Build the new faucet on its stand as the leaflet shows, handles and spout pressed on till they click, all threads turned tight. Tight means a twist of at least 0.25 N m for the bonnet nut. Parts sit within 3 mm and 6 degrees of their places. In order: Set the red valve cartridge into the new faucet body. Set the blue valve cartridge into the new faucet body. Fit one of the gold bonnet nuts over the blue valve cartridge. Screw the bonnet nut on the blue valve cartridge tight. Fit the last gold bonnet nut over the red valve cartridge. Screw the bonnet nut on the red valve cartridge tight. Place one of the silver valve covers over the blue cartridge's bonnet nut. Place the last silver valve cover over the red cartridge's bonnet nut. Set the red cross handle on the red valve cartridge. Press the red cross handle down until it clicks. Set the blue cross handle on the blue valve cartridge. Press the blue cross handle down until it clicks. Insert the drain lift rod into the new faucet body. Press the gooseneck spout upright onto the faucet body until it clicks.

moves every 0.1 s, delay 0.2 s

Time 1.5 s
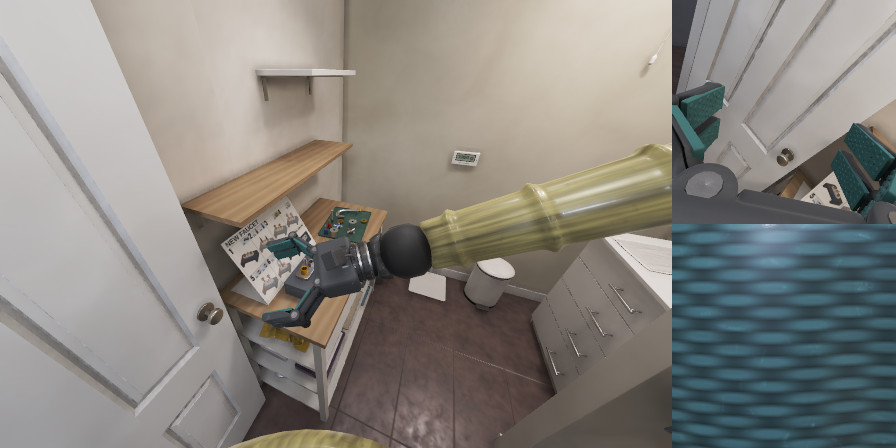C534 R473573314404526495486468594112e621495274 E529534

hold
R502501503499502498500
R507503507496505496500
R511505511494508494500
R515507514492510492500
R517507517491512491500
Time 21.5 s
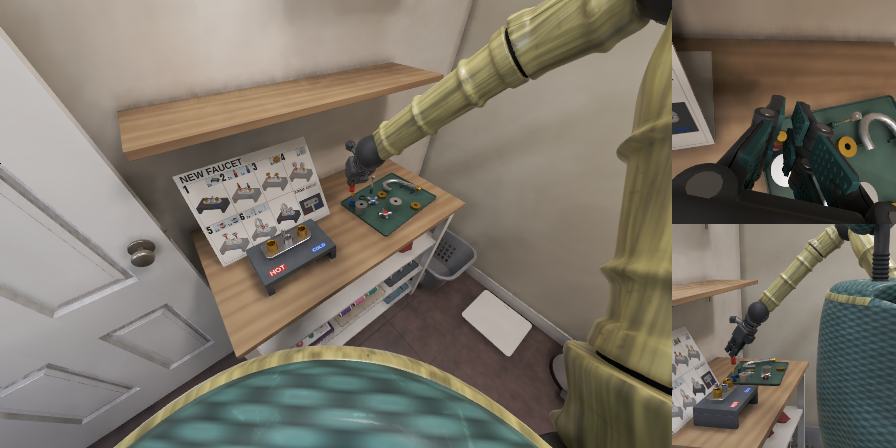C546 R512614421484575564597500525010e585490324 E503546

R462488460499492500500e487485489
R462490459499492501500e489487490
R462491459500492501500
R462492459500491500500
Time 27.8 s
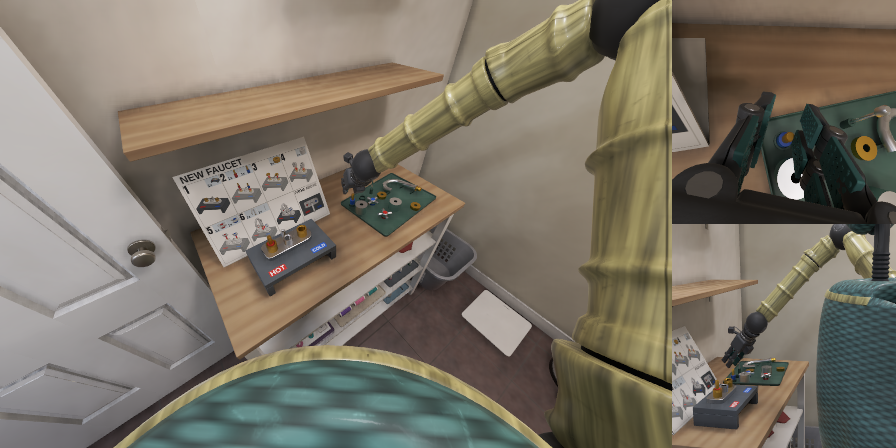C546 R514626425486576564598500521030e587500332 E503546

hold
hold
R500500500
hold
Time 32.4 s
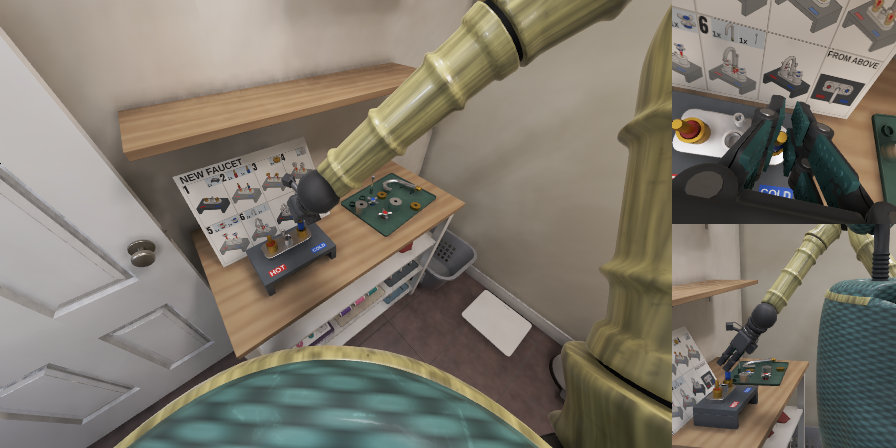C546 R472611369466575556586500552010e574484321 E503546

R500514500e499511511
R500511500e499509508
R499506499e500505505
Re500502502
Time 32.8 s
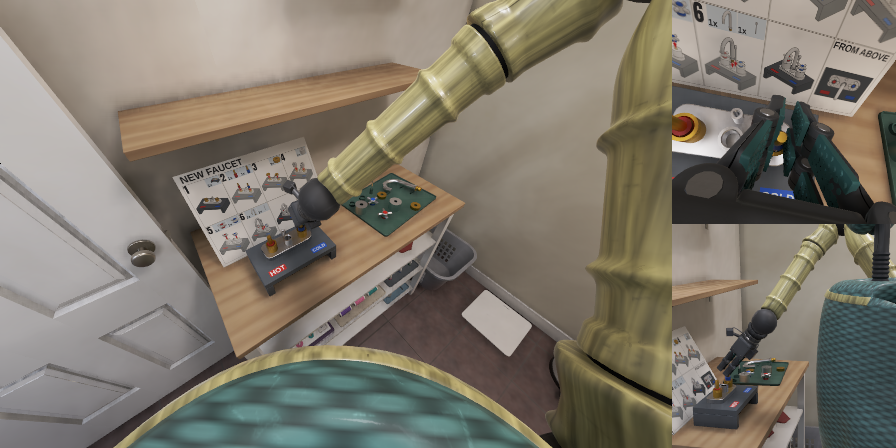C546 R472616369466575556586500552010e574488325 E503546

hold
hold
R500501500499500501540
R500501500499500501540
R500500500500500500540
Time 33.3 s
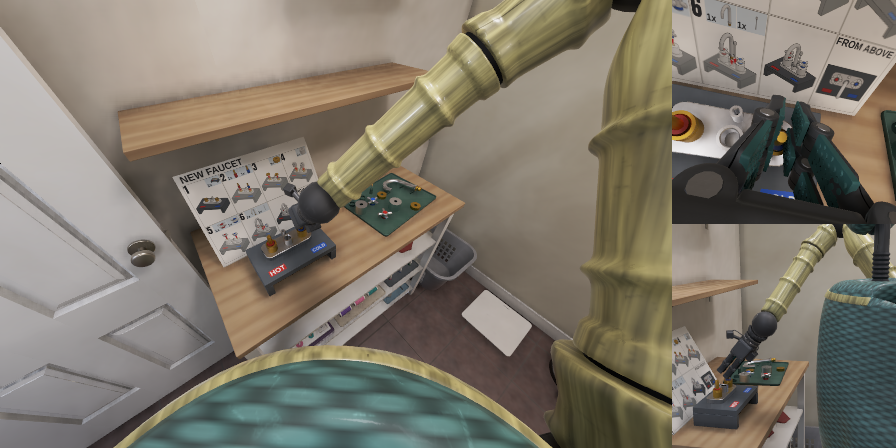C546 R472617370466575557586500552010e574488326 E503546

R499499500500500500525
R499499500500500500500
hold
R501494500
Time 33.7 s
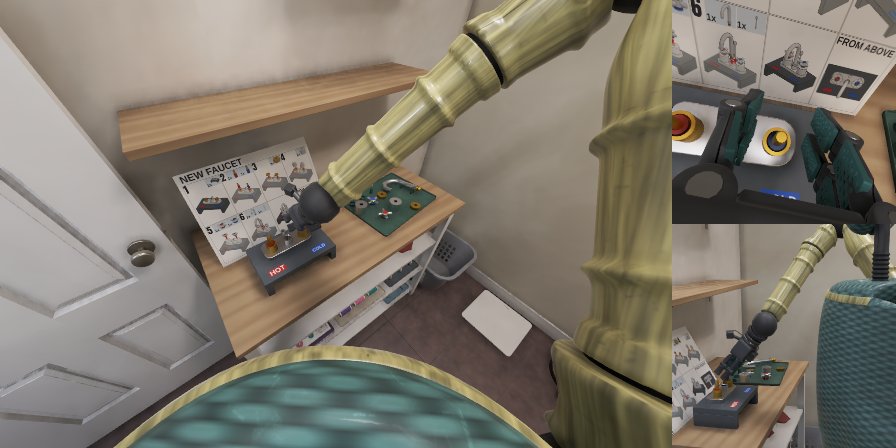C546 R472617370466575556586501552052e575489326 E503546

R500484500
R502474501500499499500
R505468503501496496500e493465465
R517477508502488490500e485461459
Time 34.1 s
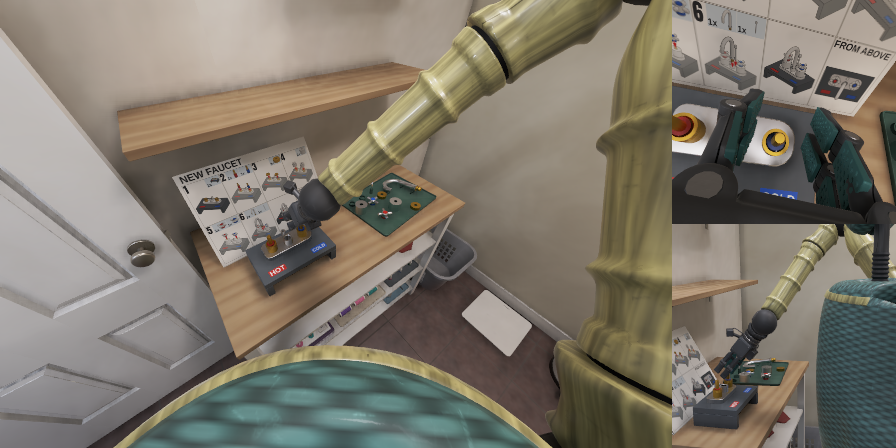C546 R472613370466575556586500552052e575483321 E503546

R533496515504477481500e471463459
R544510521505469476500e454468462
R548514524505466474500
R548513523505465475500
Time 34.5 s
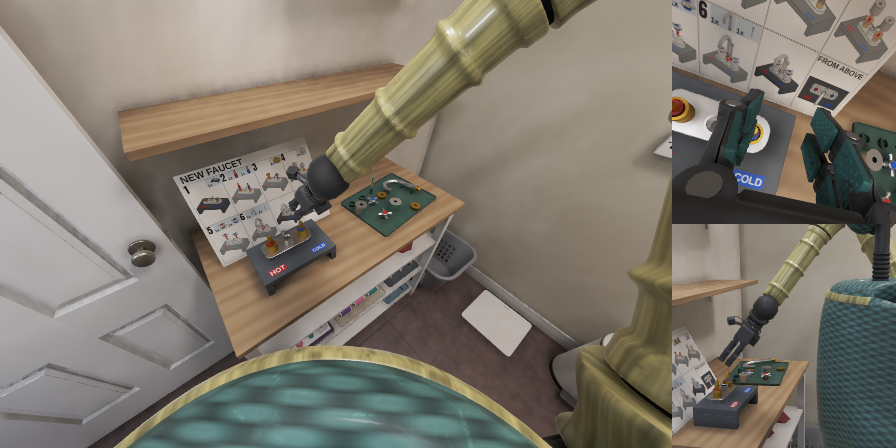C546 R482607374468580551569482571052e564468304 E503546

R549513522504465476500
R550514523503464477500
R549514523502463478500
R547514522502462480500
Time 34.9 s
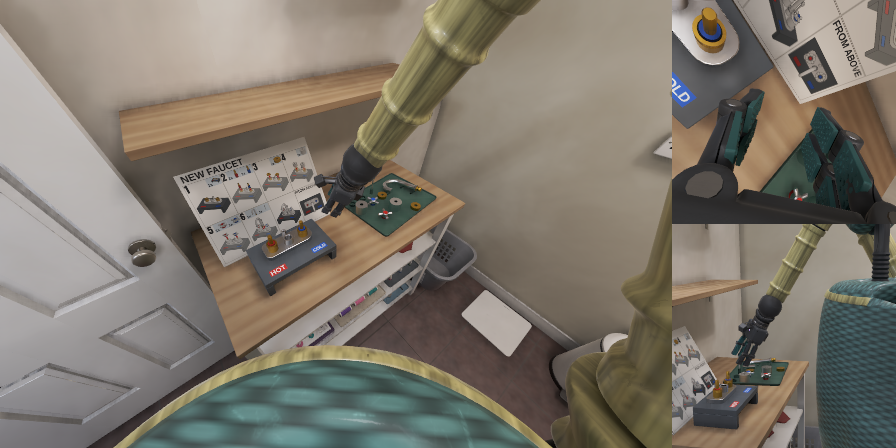C546 R503612385473587542514461591052e547465300 E503546

R547515522502462481500
R549515523501462482500
R548515522500461482500
R547514522499460484500
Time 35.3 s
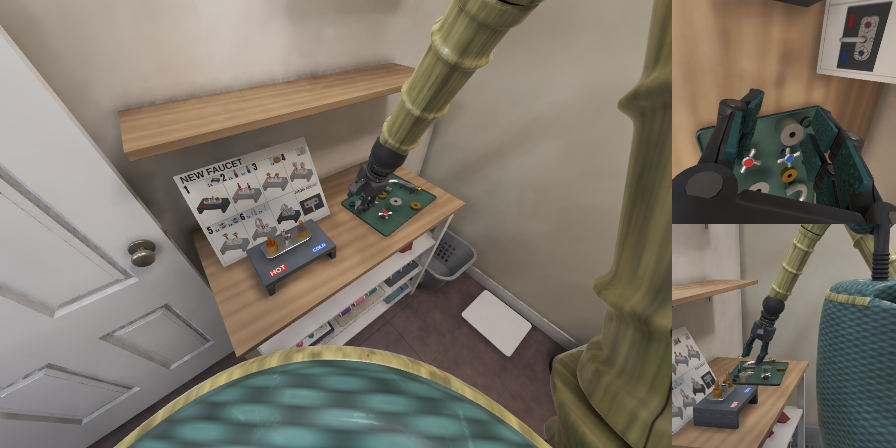C546 R524619394479593531452463579052e551471308 E503546

R547513523499460485500
R548514523499460486500
R547514522498460487500
R547514522496459489500
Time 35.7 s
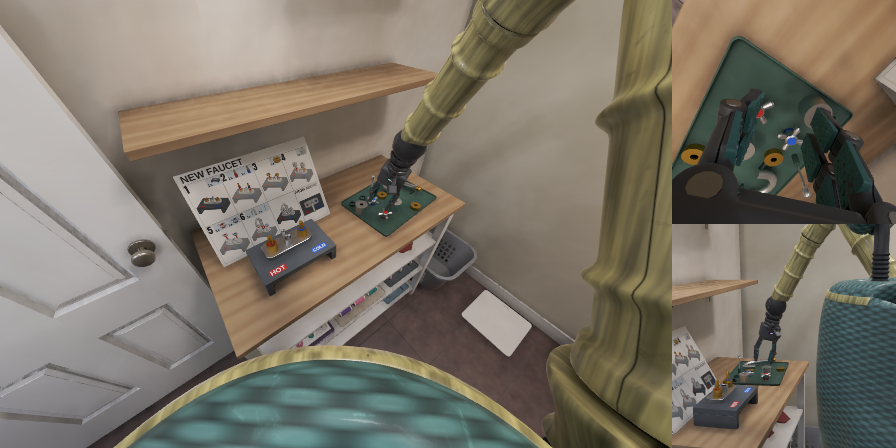C546 R544624404487597520409480536052e562479318 E503546

R547514523495459490500
R547514523495460492500
R544513521495461493500
R537511518495466495500
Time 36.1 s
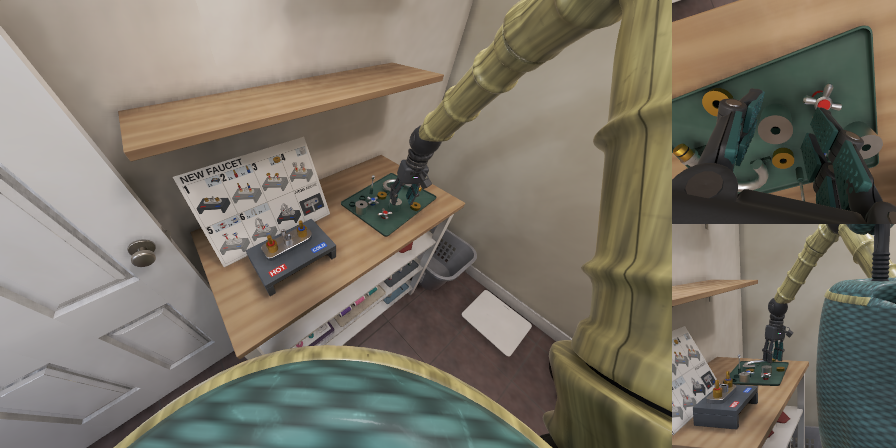C546 R565630414494600508403496477052e579491327 E503546

R527509513496475496500
R516506508498486498500
R505502503500494499500
hold
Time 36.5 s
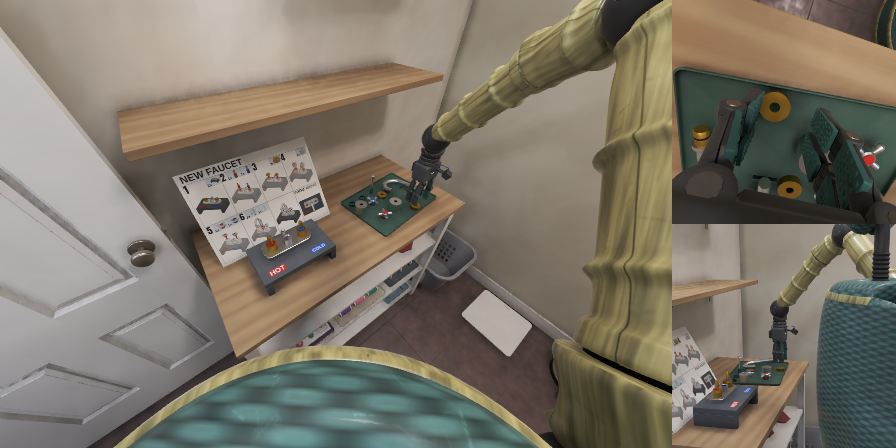C546 R580635421500600500422499437052e590500331 E503546

hold
hold
hold
R499504501
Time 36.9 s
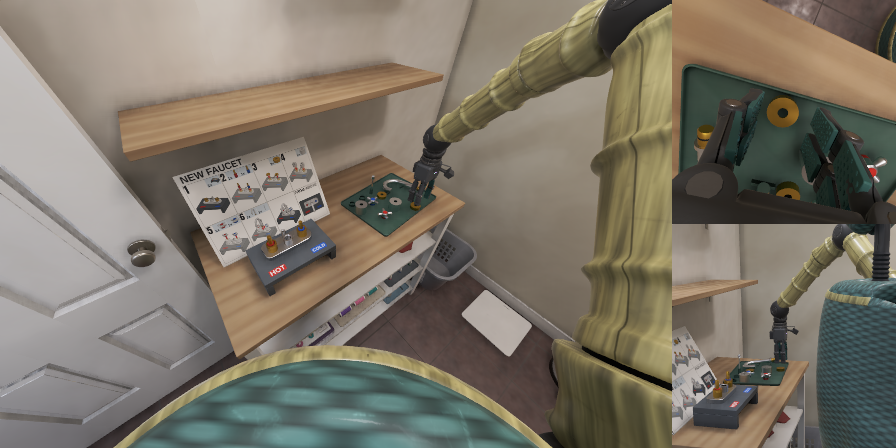C546 R581635422500600500424500435052e590500332 E503546

R498509502
R498514502500501500500
R499516501
R500515500
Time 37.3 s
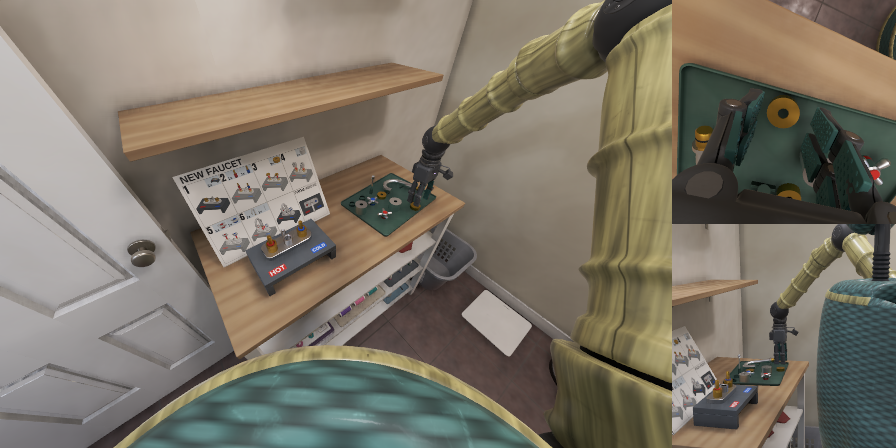C546 R580638422500600500424500435052e589503333 E503546

R500512499
R499507499
R499502500
hold
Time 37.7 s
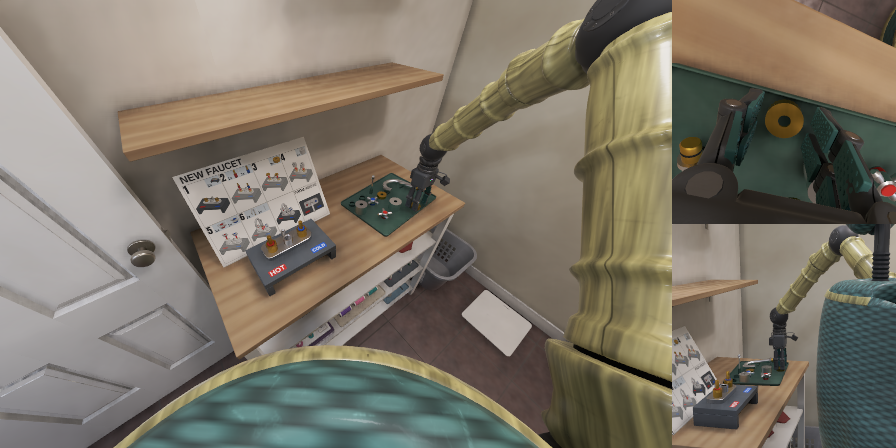C546 R580644422500600500424500436052e589505335 E503546

hold
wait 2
R500500500500500500473
hold
hold
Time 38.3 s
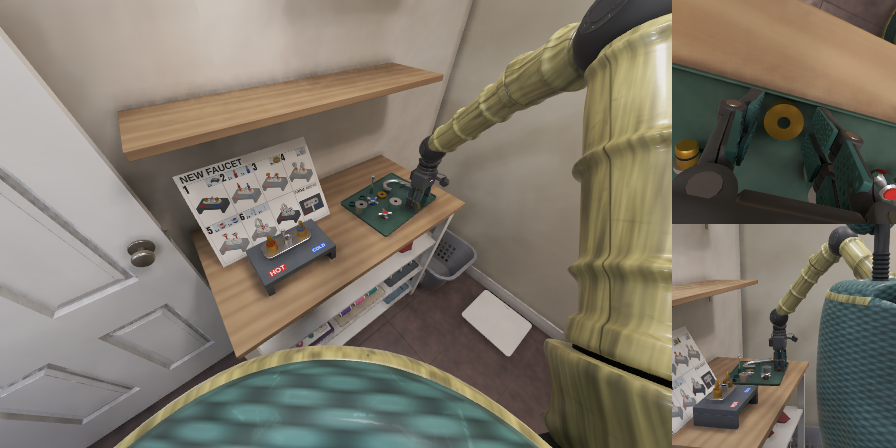C546 R580644422500600500424500436051e589506335 E503546

hold
R499492500
R499480500500499500500
R490471495500490500500
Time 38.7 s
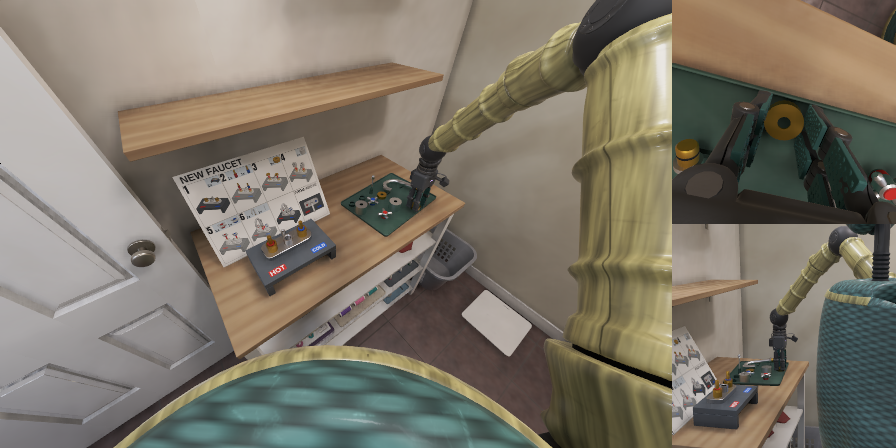C546 R580644422500600500424500436036e589505335 E503546

R474471486500475500500
R460474480500463500500
R454478478499457501500
R453481477499455501500e510490488
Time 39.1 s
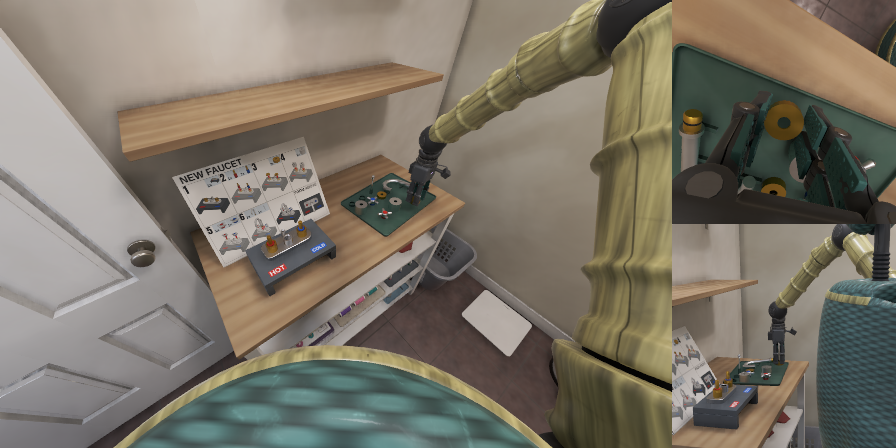C546 R573633418500600501442501419036e589496329 E503546

R453482476499455501500e510492489
R452482476499455501500
R452482477499455501500
R452484476499454501500
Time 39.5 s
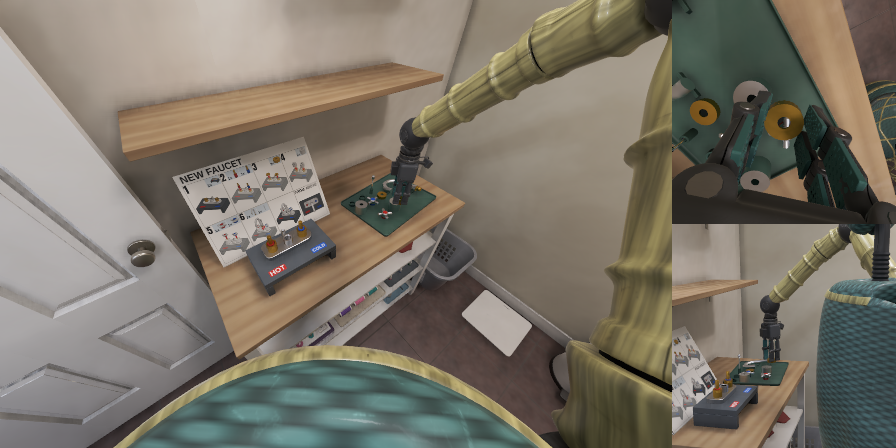C546 R555626409500600500497500400036e591493325 E503546

R451485476499454501500
R451486476499454501500
R451487476499453501500
R451489475499453501500e501508507
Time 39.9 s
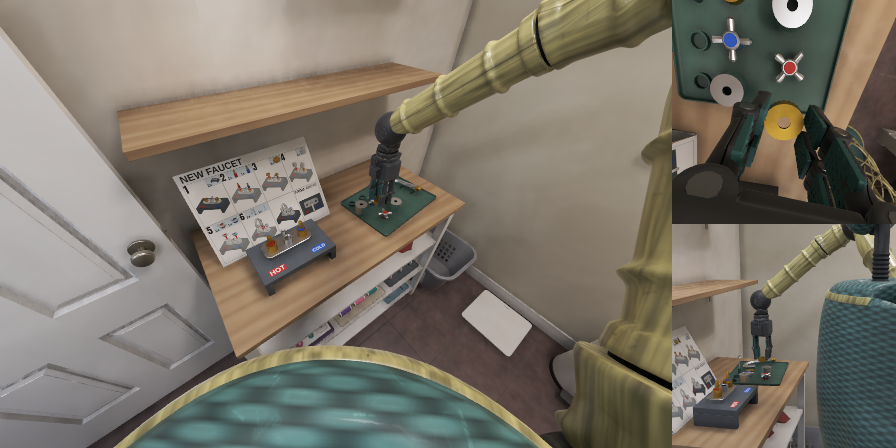C546 R532618398500600500567500426036e593491323 E503546

R450491475499453501500e498510510
R450492476499453501500e494510511
R450493475499453501500e491511513
R450494475499453501500e488513514
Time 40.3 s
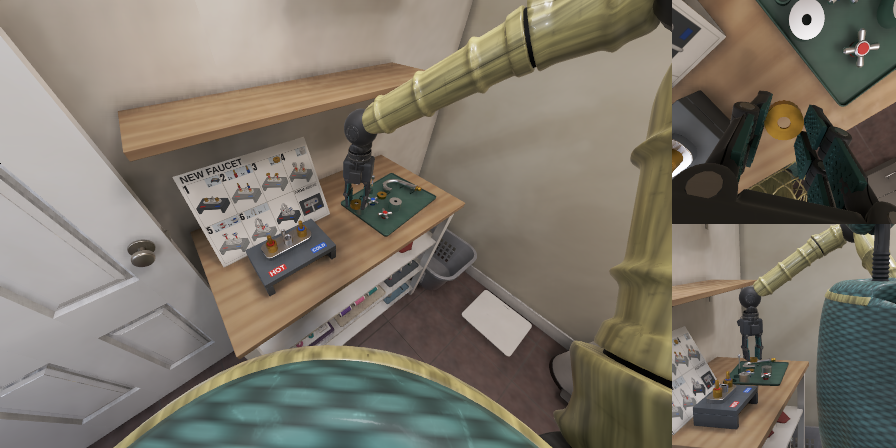C546 R511613387500600500599500488036e591494326 E503546

R450494475499452501500e485513515
R451495475499453501500e483514516
R452494476500454501500e481514516
R459497479500461501500e482514515
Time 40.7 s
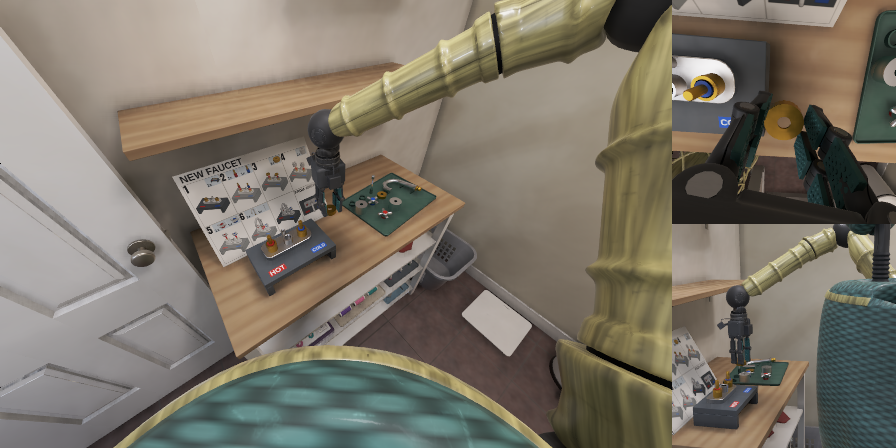C546 R489610376500600500583500556036e584499332 E503546

R471500485499472501500
R483502492499484501500
R493501497
R499500499500499500500
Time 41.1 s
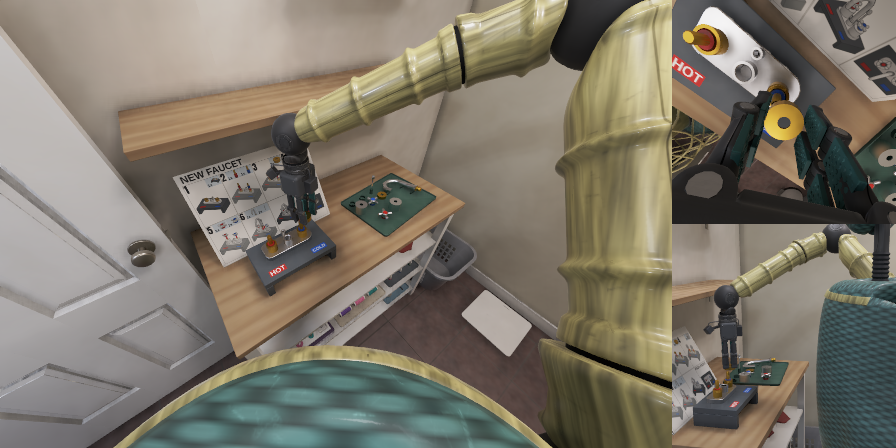C546 R474610368500600500545500589036e578504337 E503546

hold
hold
R499502500
R498505499501500501500
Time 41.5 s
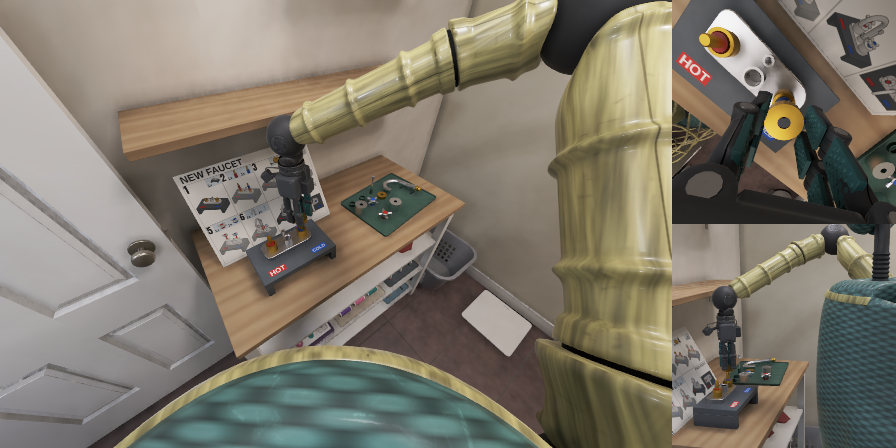C546 R473610368500600500542500591036e578504337 E503546

R498508499
R500510499
R500513500
R500515500
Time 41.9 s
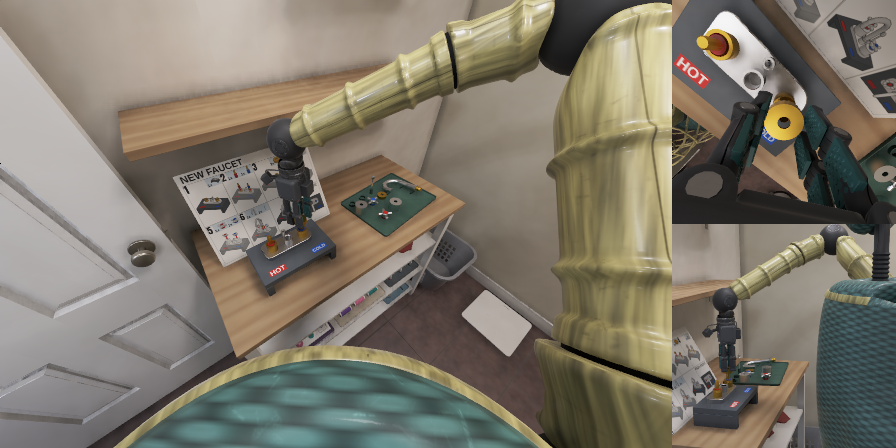C546 R473612368499600501542500591036e577505338 E503546

R500514500
R500511500
R500506500
hold
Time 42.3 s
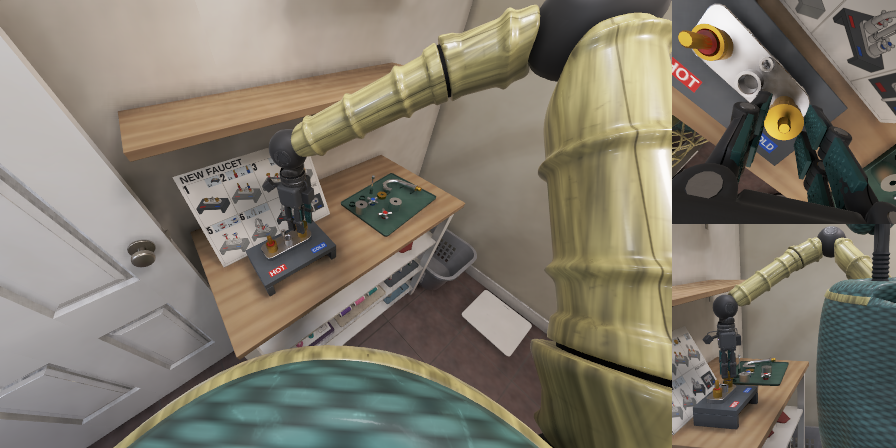C546 R473618368499600501542500591036e576506339 E503546

hold
R500501500500522500500e494492496
R500501500500545500500
R500501500500554500500
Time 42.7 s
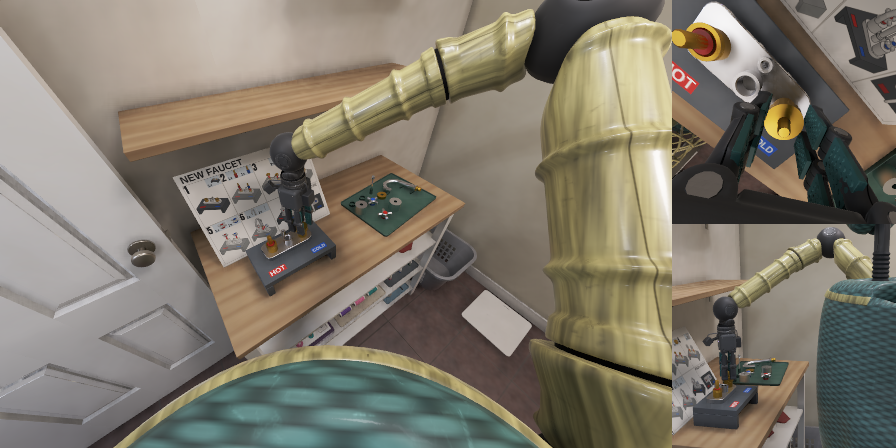C546 R473619368499600501545500589036e575506339 E503546

R500501500500555500500
R500501500500555500500e476475483
R500501500500555500500
R500501500500554500500
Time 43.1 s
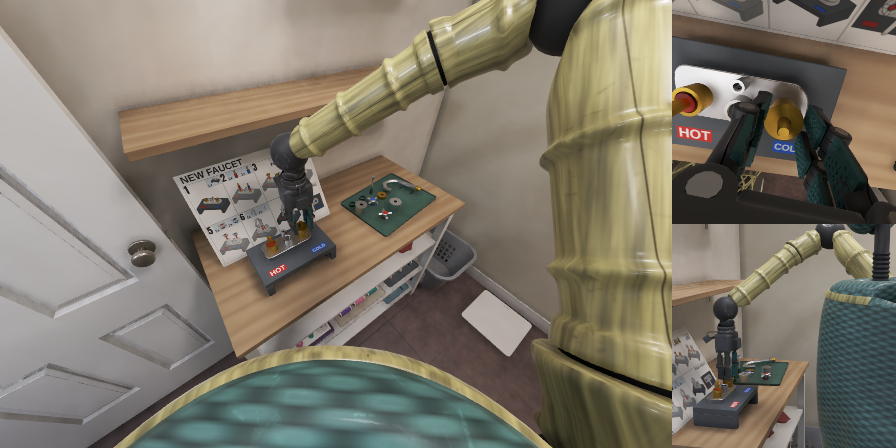C546 R472619368499600501595501530036e565495333 E503546

R501501500500554500500
R501501500500555500500
R501501500500555499500
R501501499500554499500
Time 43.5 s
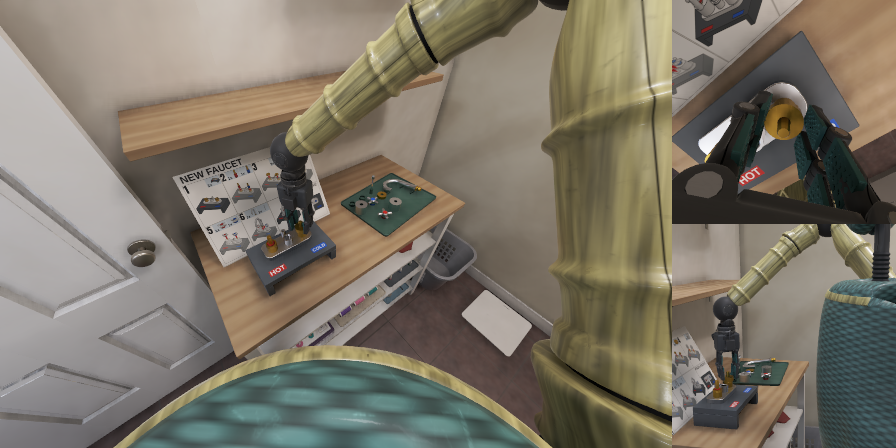C546 R472619368498600501592502461036e556487326 E503546

R501501499500554499500
R501501499500555499500
R501500499500554499500
R501500499499551499500
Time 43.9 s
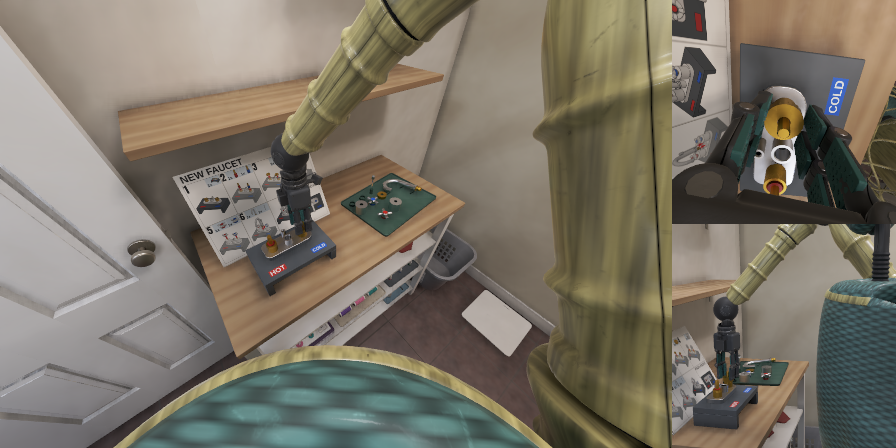C546 R472619368498600501525501403036e537477314 E503546

R501500499499549499500e466494480
R501500499499548499500e481498490
R501500499499547499500e493500497
R501500499499547499500e500501502
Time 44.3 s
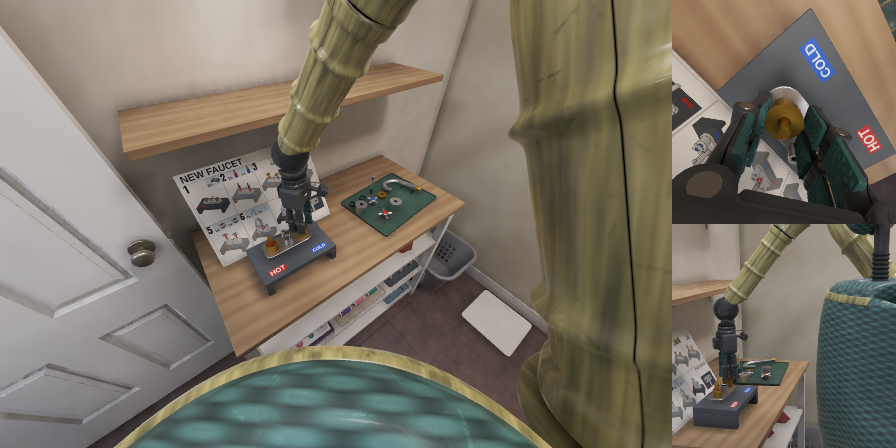C546 R473619368498600501459500409036e526474307 E503546

R501500499499547499500e500501501
R501500499499547500500e502501502
R501500499500547500500e500500501
R501500499499547500500e498500499
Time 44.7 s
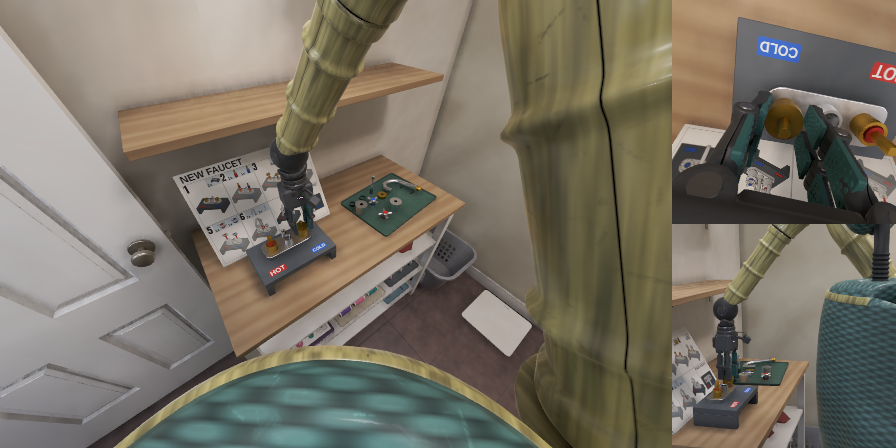C546 R472619368499600501406499465036e525473306 E503546

R501500499499547500500e500501501
R501500499500548500500e501500500
R501500499500548500500e503500502
R501500499500547500500e501500501
